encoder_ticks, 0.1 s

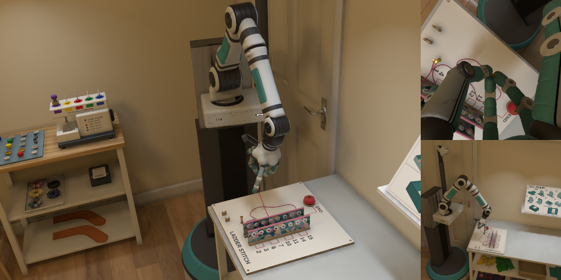R joints -15 29 116 -8 56 -67, 429 70 158, -33 -20 -92, 1 98 -22, 3, tips 0 -10 146, 96 -31 142, 7 7 146, -6 7 145, -89 -29 145. Torso joints 738. Base. Camera 1838 -166 1095, -88 4 -48, 9 99 -9
1878,2381,3373,1960,2689,1288,3,0,-10,146,96,-31,142,7,7,146,-6,7,145,-89,-29,145,738,0,0,2048

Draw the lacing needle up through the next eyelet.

1895,2396,3346,2050,2651,1490,0,0,-4,142,91,-29,145,2,2,142,-1,2,141,-89,-30,145,738,0,0,2048
